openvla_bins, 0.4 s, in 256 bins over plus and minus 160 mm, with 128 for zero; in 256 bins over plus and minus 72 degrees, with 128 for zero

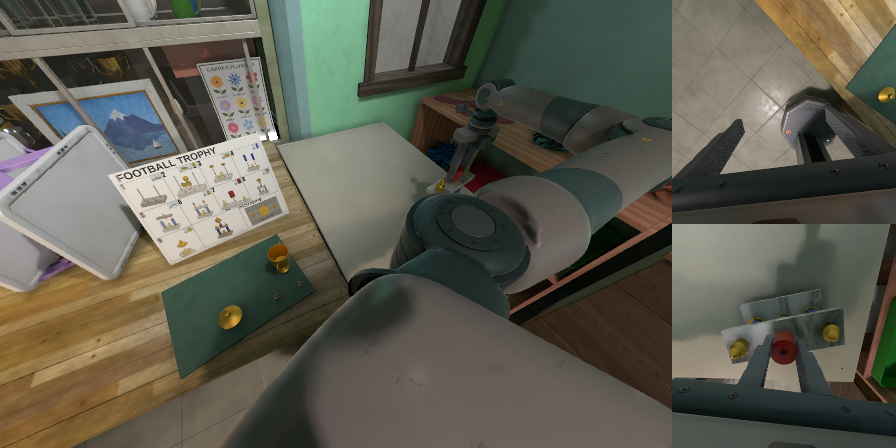R 429 -180 801, 0 65 76, 95 -23 20, 35. L -503 334 128, 0 65 76, 23 -74 63, 128. Base. Head -55 50. Camera 709, 0 -65 -76

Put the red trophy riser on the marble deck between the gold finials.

128 132 133 128 128 128 93 128 128 128 128 128 128 255 128 128 128 128 128
